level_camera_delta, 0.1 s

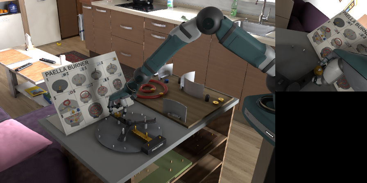R -87 687 1090, 0 100 0, -94 0 34, 25, tips 15 19 124, 15 74 125, 7 44 74. Base. Camera 751, 0 46 89, 100 -1 0

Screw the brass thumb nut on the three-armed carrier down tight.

R500500500500500500495t500505500i500495500m500500500 B500500500
